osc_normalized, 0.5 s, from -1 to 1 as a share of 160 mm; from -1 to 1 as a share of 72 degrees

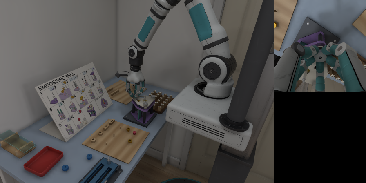R 477 -45 147, 0 0 -100, -27 -96 0, 21, tips 0 -18 147, 18 -6 146, 11 15 146, -11 15 147, -17 -6 147. Base. Camera -65 792 686, 47 -75 -46, -83 -55 5

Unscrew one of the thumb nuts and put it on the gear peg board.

[0.000, -0.001, -0.002, 0.000, -0.004, 0.636, 0.92, 0.000, 0.011, -0.006, -0.014, 0.006, -0.010, -0.007, -0.009, -0.012, 0.010, -0.013, -0.011, 0.014, 0.006, -0.009, 0.000, 0.000, 0.000]
